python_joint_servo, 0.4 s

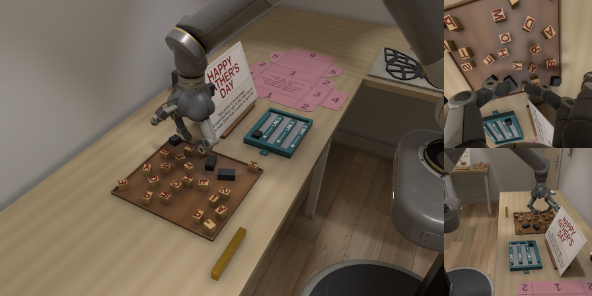R joints -18 35 -20 98 -2 55 5, 638 23 95, 4 -3 -100, 90 -44 5, 23, tips 0 -25 158, 30 125 157, 0 22 160, -30 124 157. Torso joints 693. Camera 294 713 697, 28 -73 -63, -93 -36 0
arm.servo_j([-0.314, 0.605, -0.342, 1.710, -0.036, 0.966, 0.083])
arm.gripper.move(0.023)
arm.move_thumb(0.000, -0.025, 0.158)
arm.move_index(0.030, 0.125, 0.157)
arm.move_middle(0.000, 0.022, 0.160)
arm.move_ring(-0.030, 0.124, 0.157)
torso.move(0.693)

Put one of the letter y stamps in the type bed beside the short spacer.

arm.servo_j([-0.309, 0.622, -0.336, 1.713, -0.012, 0.925, 0.096])
arm.move_thumb(0.000, -0.024, 0.158)
arm.move_ring(-0.030, 0.124, 0.158)
